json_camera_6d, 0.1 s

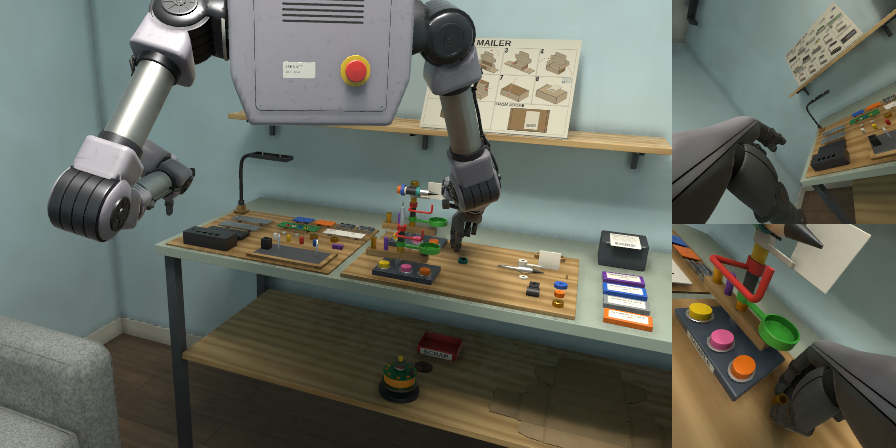R 353 64 1697, -9 95 30, 6 -30 95, 11, tips 15 32 124, 21 58 125, 5 59 126, -11 40 61, -27 37 56. L -385 -75 1355, -8 67 74, 9 74 -67, 96, tips 15 12 123, 26 -105 124, 5 -106 125, -16 -106 122, -40 -102 103. Base. Camera 1377, 2 -95 -30
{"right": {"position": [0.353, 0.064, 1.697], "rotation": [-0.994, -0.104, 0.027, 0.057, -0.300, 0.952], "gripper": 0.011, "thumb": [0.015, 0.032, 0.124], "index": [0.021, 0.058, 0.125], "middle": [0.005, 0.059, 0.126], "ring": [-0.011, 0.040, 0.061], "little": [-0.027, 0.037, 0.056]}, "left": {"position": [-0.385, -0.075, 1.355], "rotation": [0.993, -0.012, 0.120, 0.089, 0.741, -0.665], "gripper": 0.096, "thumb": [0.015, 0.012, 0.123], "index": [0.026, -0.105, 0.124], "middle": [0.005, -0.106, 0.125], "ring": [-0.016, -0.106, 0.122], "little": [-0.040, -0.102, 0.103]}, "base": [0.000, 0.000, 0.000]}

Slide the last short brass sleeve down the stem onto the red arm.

{"right": {"position": [0.353, 0.063, 1.697], "rotation": [-0.994, -0.105, 0.027, 0.057, -0.300, 0.952], "gripper": 0.000, "thumb": [0.016, 0.040, 0.122], "index": [0.022, 0.055, 0.124], "middle": [0.005, 0.054, 0.124], "ring": [-0.011, 0.041, 0.058], "little": [-0.027, 0.037, 0.055]}, "left": {"position": [-0.385, -0.075, 1.355], "rotation": [0.993, -0.012, 0.120, 0.089, 0.741, -0.665], "gripper": 0.096, "thumb": [0.015, 0.012, 0.123], "index": [0.026, -0.105, 0.124], "middle": [0.005, -0.106, 0.125], "ring": [-0.016, -0.106, 0.122], "little": [-0.040, -0.102, 0.103]}, "base": [0.000, 0.000, 0.000]}
